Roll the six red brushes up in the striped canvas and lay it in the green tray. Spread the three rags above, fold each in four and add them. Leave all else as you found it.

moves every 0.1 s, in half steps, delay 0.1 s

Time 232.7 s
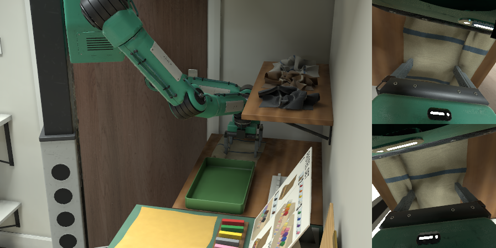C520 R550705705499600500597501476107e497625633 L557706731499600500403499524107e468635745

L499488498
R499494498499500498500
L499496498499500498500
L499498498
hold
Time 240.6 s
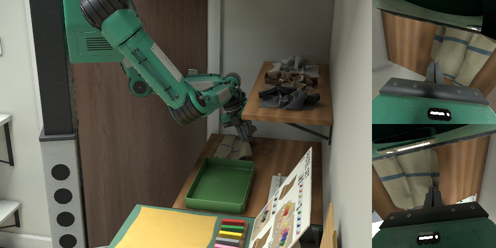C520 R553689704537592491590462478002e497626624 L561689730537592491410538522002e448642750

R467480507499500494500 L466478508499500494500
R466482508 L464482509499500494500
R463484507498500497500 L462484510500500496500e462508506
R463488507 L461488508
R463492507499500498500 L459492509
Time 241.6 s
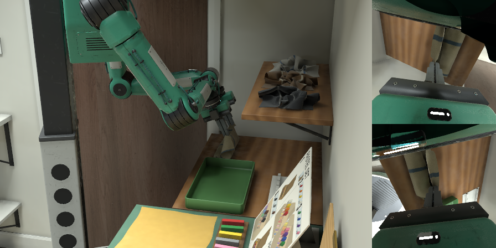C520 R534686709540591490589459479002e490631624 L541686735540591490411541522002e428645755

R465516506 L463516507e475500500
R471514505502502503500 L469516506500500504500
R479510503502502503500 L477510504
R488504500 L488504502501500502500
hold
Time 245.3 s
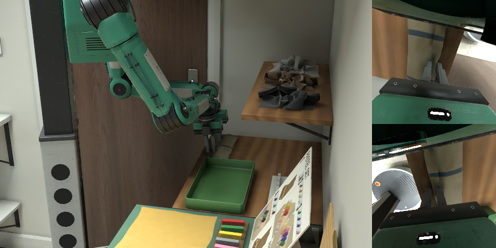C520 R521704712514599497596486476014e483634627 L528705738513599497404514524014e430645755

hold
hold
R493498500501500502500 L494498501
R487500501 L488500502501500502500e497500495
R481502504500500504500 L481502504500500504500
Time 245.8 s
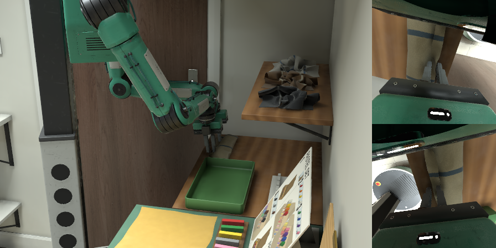C520 R520704712513599497596487476014e483634627 L527705739513599497404513524014e429645755

R477500504501500506500 L479500503501500506500
R479490503502500508500 L477490504502500508500
R485480502502500508500 L483480503502500508500
R500468500502500508500 L497468499502500508500
R511460496502500508500 L513460495502500508500
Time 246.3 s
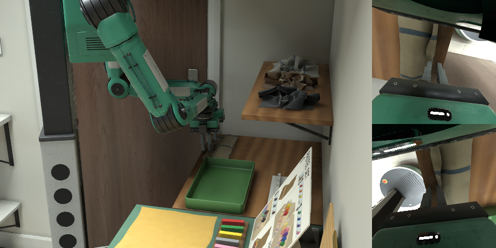C520 R517701713506600498597494476014e482635627 L523702739506600498403506524014e429645756

R527460491502500508500 L527458491502500508500
R535464489502500508500 L535464489502500508500
R532472488 L532472488501500506500
R524480493502500503500 L523480492502500503500
R510488497 L509488495501500502500
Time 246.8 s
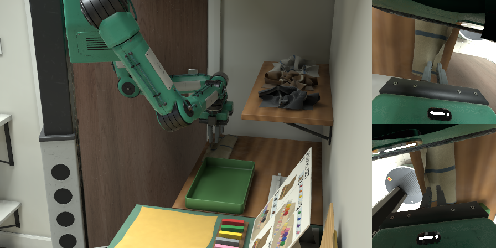C520 R525693711500600500597500476014e487632626 L531694737500600500403500524014e440643754

hold
L497498499
hold
hold
hold
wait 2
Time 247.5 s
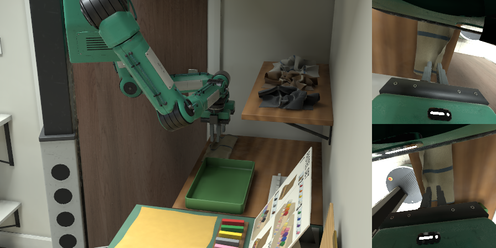C520 R525692711500600500597500476014e488632626 L532693737500600500403500524014e441643754

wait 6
R502500496500500500540 L505502497500500500540
R510504494500500500540 L516504496500500500540
R519506494500500500540 L526504492500500500539
R524508493500500500540 L531506489e532494484
R524510493500500500527 L531512489e531494482
R521514493 L529514490
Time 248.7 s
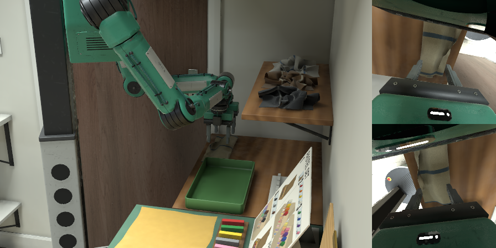C520 R529694710500600500597500476082e490631626 L538695736500600500403500524061e447642751

R515520494 L518522495
R507526496 L510528497
R502524496 L502526499
R499518498 L499518498
R499508498
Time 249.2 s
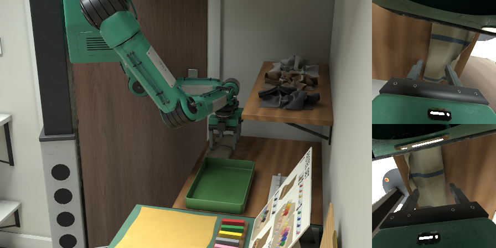C520 R533700709500600500597500476082e490630628 L541702735500600500403500524061e450641750

L499502498
hold
hold
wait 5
R497504499 L497504499500500500507
R497508499 L496510500
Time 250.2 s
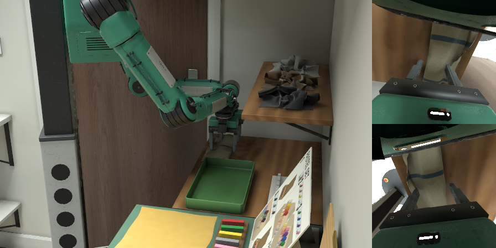C520 R533701709500600500597500476082e489630628 L542703735500600500403500524061e450641750

R497510499 L493512500
R500508500 L493510500
L497506499
R497500499
hold
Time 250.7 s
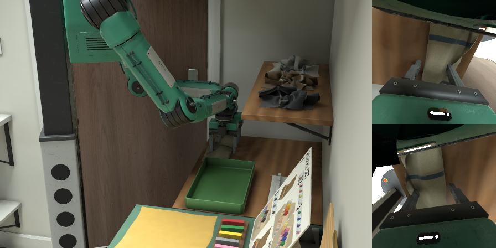C520 R533703709500600500597500476082e489631629 L541706735500600500403500524068e450641750

hold
R499498498
L497498499
hold
L497498499
hold
L497498499
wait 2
R497502499 L493500500500500500519
R497506499 L489502501
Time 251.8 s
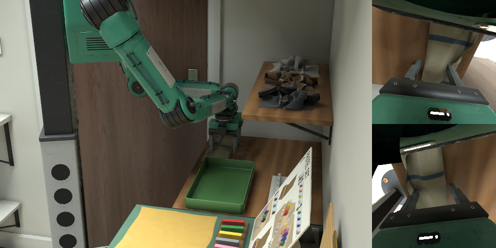C520 R533704709500600500597500476082e489631629 L540706735500600500403500524068e449642750

R497508499 L488502502
R499506498 L489502501
hold
R499500498
hold
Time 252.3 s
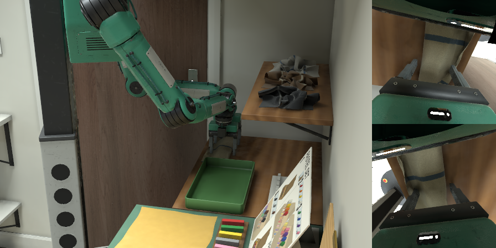C520 R533705709500600500597500476082e489631629 L538707736500600500403500524087e447642751

hold
L494498501502500499520
L488498502
R497498499 L485500502
L488498502
L492498502
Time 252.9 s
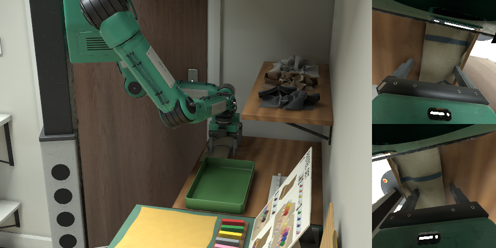C520 R533705709500600500597500476082e489631629 L536707736500600500403500524106e445643752

hold
hold
hold
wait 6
R497498499 L497492499
R496498500 L496486498
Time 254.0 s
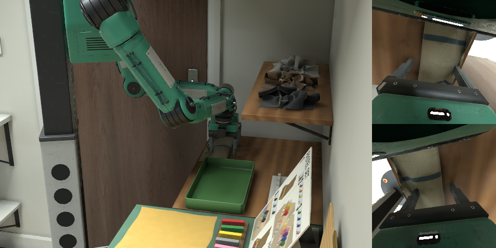C520 R533705709500600500597500476082e489631629 L536706736500600500403500524107e445643752

L497488499
L497492499
hold
hold
hold
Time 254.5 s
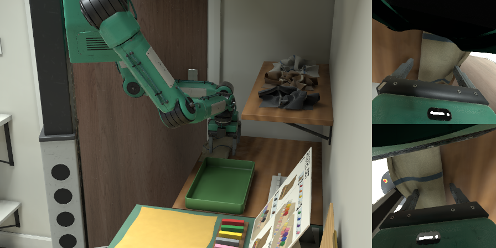C520 R532705709500600500597500476082e489631629 L536705736500600500403500524107e444643752

R497498499500500500492 L503500498500500500492
R495500499 L509502495
R495500499 L510502494500500500492
R496500500 L510502497
L506506499500500500492
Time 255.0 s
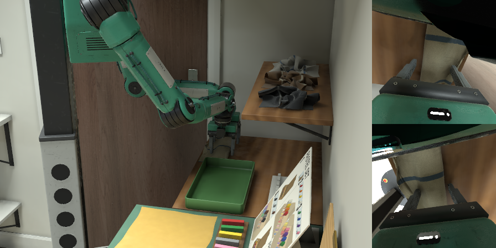C520 R532706709500600500597500476074e488631629 L538705736500600500403500524090e447642751

L502508499
L499504498499500498492
hold
L497498499500500500500
hold
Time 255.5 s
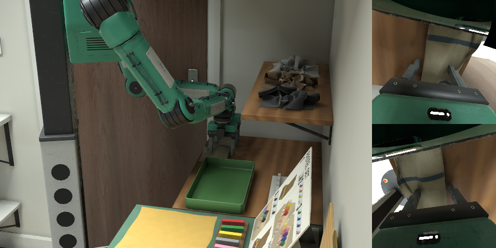C520 R532706710500600500597500476074e488631629 L538707736500600500403500524074e447642751

hold
R498498497500500500497 L499498498500500500497
hold
R497498499 L499498498500500500497
R498498501500500500497
L497498499500500500497
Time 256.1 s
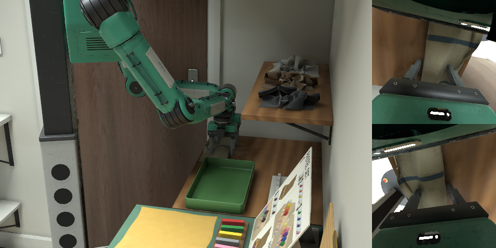C520 R531706709499600500597500476068e488631629 L538707736500600500403500524068e447642751

R499498498500500500497
L497498499500500500497
R499498498501500497497
R497498499 L499498498502500499497
R497500499500500500497
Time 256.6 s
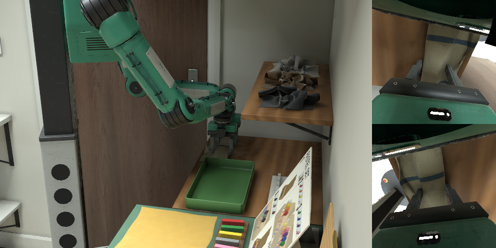C520 R532706709500600500597500476062e488631629 L538707736500600500403500524059e447642751

L499498498500500500497
R499498498500500500497
L498498501500500500497
R497498499500500500497 L497498499
L497498499500500500497
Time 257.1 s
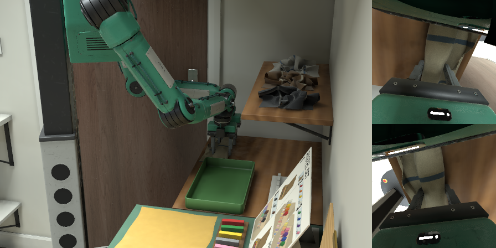C520 R532706709500600500597500476053e488631629 L538707736500600500403500524053e447642751

R497498499500500500497
R499498498 L499498498500500500497
R499498498500500500497
L499498498500500500497
R499498498500500500497
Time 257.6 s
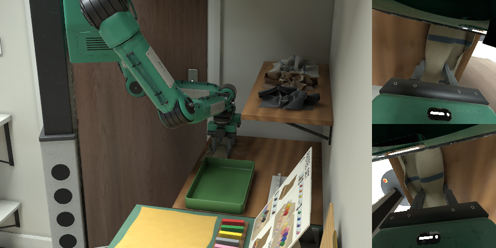C520 R531706709500600500597500476048e488631629 L538707736500600500403500524047e447642751

L499498498500500500497
R497498499500500500497
L497500499499500498497
R497498499502500499497
L498498501500500500497
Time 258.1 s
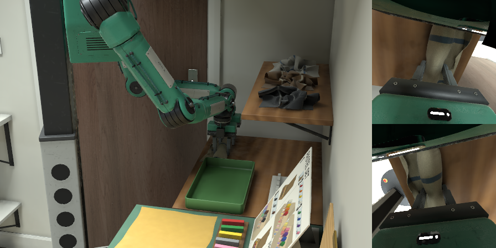C520 R531706709500600500597500476039e488631629 L538707736500600500403500524043e447642751

R499498498500500500497
L499500498500500500497
R500498500500500500497
L499498498502500499497
hold
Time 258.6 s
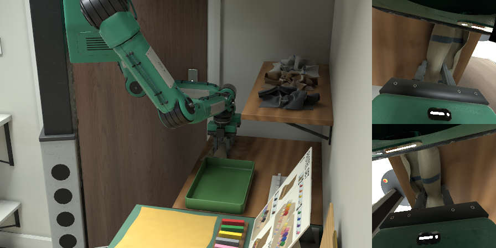C520 R532706709500600500597500476036e488631629 L538707736500600500403500524037e447642751

L499498498500500500497
hold
hold
hold
hold
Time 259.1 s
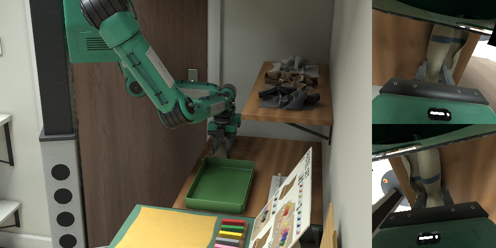C520 R532706709500600500597500476036e488631629 L538707736500600500403500524036e447642751

hold
hold
hold
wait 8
R497494499 L497494499
R497488499 L499488498
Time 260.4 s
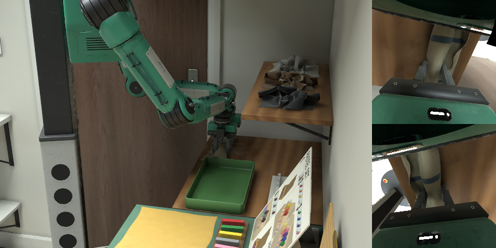C520 R532705709500600500597500476036e488631629 L538706736500600500403500525036e447642751

R499480498 L499480498
R499474498 L499474498e503500494
R499472498500498500497 L499472498500498500497
R499472498 L499474498500498500497
R501474497500500500497 L500472500500500500497
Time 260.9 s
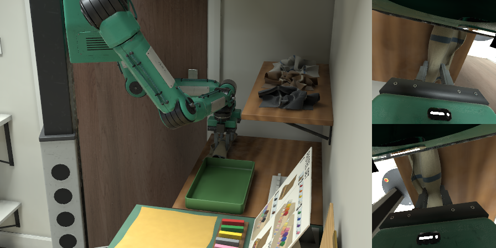C520 R532699709500600500597500476032e489631628 L539701735500600500403500524031e447642751

R500474496 L499472498500500500497
R500472496500500500497 L498472497500500500497
R499472494499500498500 L497472495501500497497
R500482496499500498497 L500480496501500497497
R498492497 L498492497500500500497
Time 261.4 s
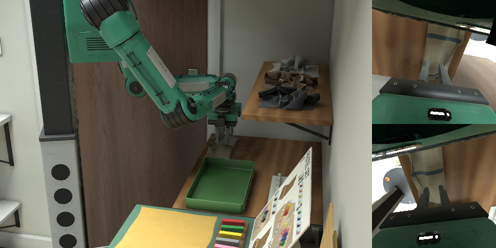C520 R532693708501600500597499476023e490630626 L539694735501600500403501524023e447642751

R497498499500500500497 L499498498500500500497
L498500501500500500497
R499498498500500500497 L497498499500500500497
L497498499500500500497
R499498498500500500497 L498498497500500500497
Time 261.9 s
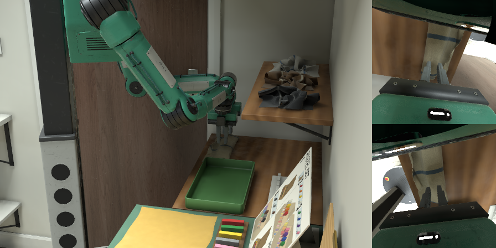C520 R532693708501600499597499476017e490630625 L539694735501600500403501524016e447642751

L499498498500500500497
R498498501500500500497 L499498498500500500497
L498498501500500500497
R497498499500500500497
L497498499500500500497
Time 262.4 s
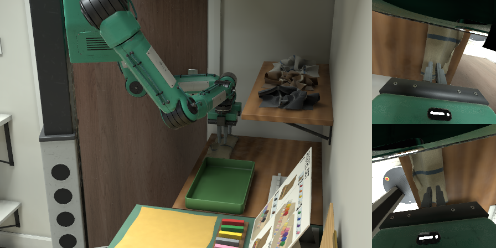C520 R532693709500600499597500476005e490630626 L539694735501600500403501524009e447642751

R499498498500500500497
R499498498 L499498498500500500497
hold
hold
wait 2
R500502500502500499540 L500502500500500500540
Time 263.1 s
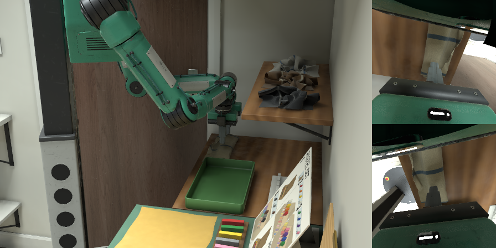C520 R532693708500600499597500476000e490630626 L539694735500600500403500524000e447642751

R503506501502500499540 L502504499500500500540
R504508500500500500540 L504506500500500500540
R504506500500500500540 L506506499500500500536
R504506500500500500524 L506506499
R504506500 L504506500
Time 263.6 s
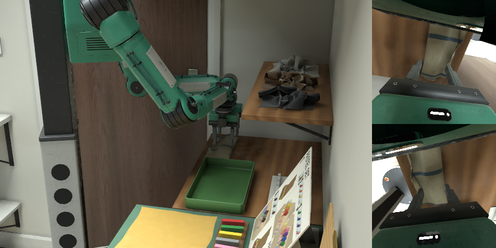C520 R533695709500600500597500476070e490630627 L540696735500600499403500524070e449642751

hold
hold
hold
R498510497 L499512498
R499524498 L499526498
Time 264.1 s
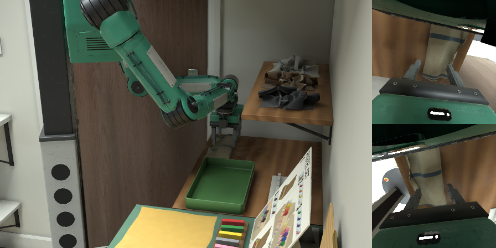C520 R534696709500600500597500476069e490630627 L541697735500600499403500524070e449642751

R499530498 L499532498
R499530498 L500530500
R499530498 L500530500
R497528499 L499528498
R497516499 L499518498
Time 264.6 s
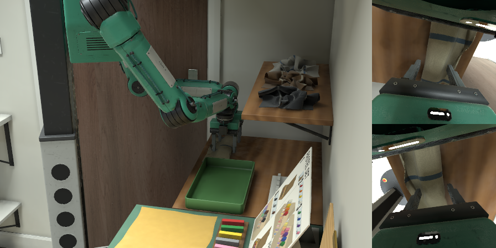C520 R534704709500600499597500476069e489631629 L541706735500600500403500524070e450641751

hold
hold
hold
R499500498500500500492 L497498499502500499492
hold
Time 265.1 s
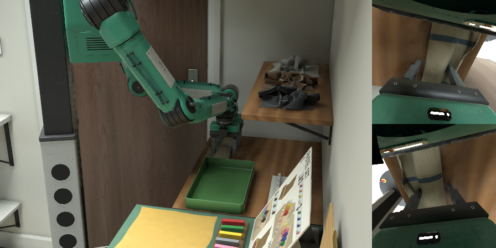C520 R534706709500600500597500476067e489631630 L541707735500600500403500524069e450641751

L499498498500500500492
R497496499500500500492 L499498498500500500492
hold
R499498498500500500492 L497498499500500500492
hold
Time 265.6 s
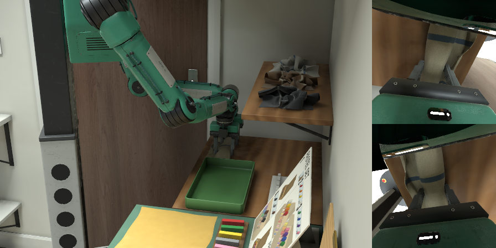C520 R534706709500600500597500476045e489631630 L541707735500600500403500524046e450641750

R497498499502500499492 L499498498500500500492
L499498498
R499500498500500500492 L499498498500500500492
hold
R497500499500500500492 L499498498500500500492
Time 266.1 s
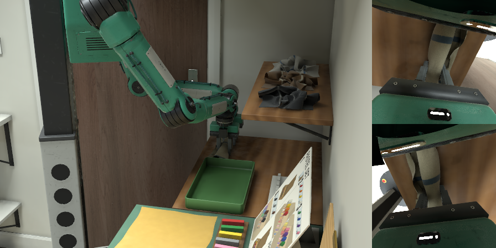C520 R534706709500600500597500476030e489631630 L541707735500600500403500524031e450641750

R497498499
R497498499500500500492 L499500498500500500492
hold
R496500500500500500492 L499500498500500500492
hold
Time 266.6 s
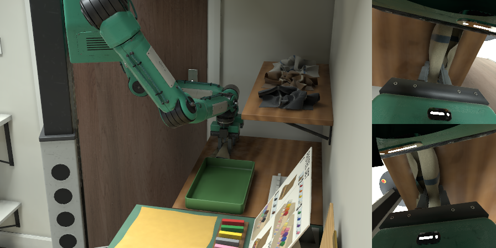C520 R535706708501600500597499476025e489630629 L541707735500600500403500525025e450641750

L496500500
hold
hold
hold
L497500499
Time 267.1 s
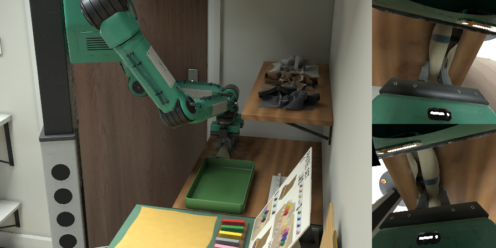C520 R535706708501600500597499476024e489631629 L541707735500600500403500525025e450641751

hold
hold
hold
hold
hold
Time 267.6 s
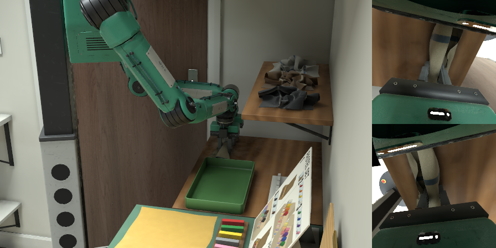C520 R534706708501600500597499476024e489631629 L541707735500600500403500525025e450641751

hold
hold
hold
hold
R494496501 L497496499
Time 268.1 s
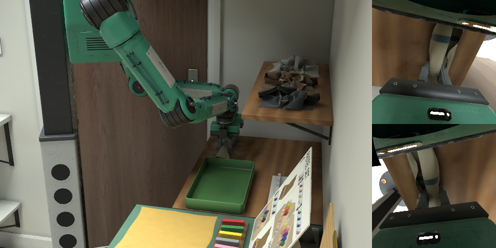C520 R534706708501600500597499476024e489631629 L541707735500600500403500525025e450641751

R496490500 L497490499
R496488500 L497488499
R498488501 L499488498
R498488501 L501488497
R500486500 L502486499
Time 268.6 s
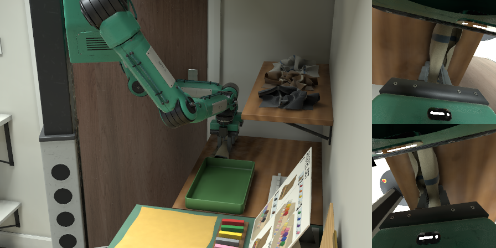C520 R534704709500600499597500476024e489631629 L541705735499600500403499525024e450641751

hold
hold
hold
hold
hold
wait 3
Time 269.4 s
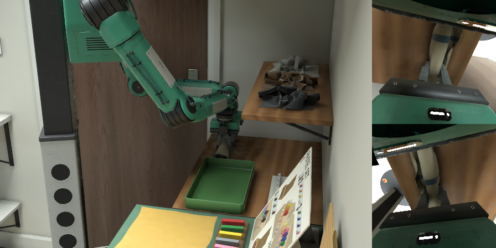C520 R534703709500600500597500476024e489630629 L541704735499600500403499525024e450641751

hold
hold
hold
hold
hold
